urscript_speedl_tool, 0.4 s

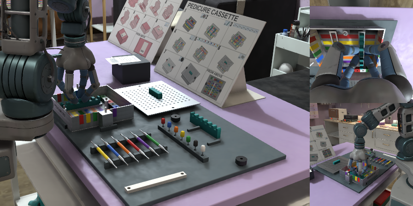R -220 484 1182, -1 100 2, 23 -2 97, 24, tips 0 -21 155, 23 0 155, 0 22 156, -21 0 156. Base. Camera 544, 1 39 92, 100 -2 0

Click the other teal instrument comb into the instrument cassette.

speedl(in_tool([-0.097, -0.002, -0.062, -0.01, -0.01, 0.41]), a=5)
rq_move(218)
set_thumb([0.000, -0.008, 0.003])
set_index([-0.001, 0.000, 0.002])
set_middle([0.000, -0.001, 0.002])
set_ring([0.000, 0.000, 0.001])
set_base([0.000, 0.000, 0.000])
